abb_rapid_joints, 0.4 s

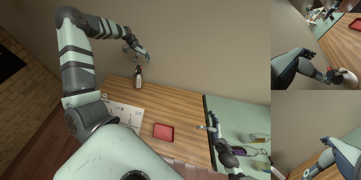R joints 88 50 17 103 -70 2 -19, 476 -170 228, 18 98 -11, 98 -18 3, 81, tips 12 -31 89, 18 110 90, 3 111 91, -11 111 88. L joints 142 41 0 83 -11 -48 -76, 538 346 336, -1 -4 -100, -56 83 -3, 81, tips 13 8 104, 18 -87 105, 3 -87 105, -10 -88 102. Torso joints 814. Base. Head 40 58. Camera 109 45 773, 41 34 -85, 64 -77 0
T_ROB_R: MoveAbsJ [88.3,50.2,17.1,102.9,-70.2,1.8,-19.1], vmax, fine, tool0;
T_ROB_R: g_MoveTo 80.6;
T_ROB_R: Set_thumb [12.4,-31.3,89.2];
T_ROB_R: Set_index [17.6,110.1,90.0];
T_ROB_R: Set_middle [3.2,110.6,90.9];
T_ROB_R: Set_ring [-10.7,110.9,87.8];
T_ROB_L: MoveAbsJ [141.8,41.2,-0.1,82.9,-11.3,-47.7,-75.9], vmax, fine, tool0;
T_ROB_L: g_MoveTo 80.6;
T_ROB_L: Set_thumb [12.7,8.2,104.0];
T_ROB_L: Set_index [17.7,-87.5,104.8];
T_ROB_L: Set_middle [3.4,-87.3,105.2];
T_ROB_L: Set_ring [-10.5,-87.5,102.2];
Set_torso [813.6];
Set_base [0.0,0.0,0.0];
Set_head [39.8,57.6];

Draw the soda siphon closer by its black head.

T_ROB_R: MoveAbsJ [76.0,35.0,26.2,87.7,-68.1,6.0,-15.7], vmax, fine, tool0;
T_ROB_R: Set_thumb [12.3,-31.5,89.0];
T_ROB_R: Set_middle [3.2,110.6,91.4];
T_ROB_R: Set_ring [-10.6,110.5,88.2];
T_ROB_L: MoveAbsJ [138.4,40.8,-1.3,79.1,-13.2,-50.2,-80.0], vmax, fine, tool0;
T_ROB_L: Set_thumb [12.8,8.2,104.1];
T_ROB_L: Set_index [17.7,-87.5,105.1];
T_ROB_L: Set_middle [3.3,-87.5,105.3];
T_ROB_L: Set_ring [-10.6,-88.1,102.1];
Set_head [39.7,57.5];
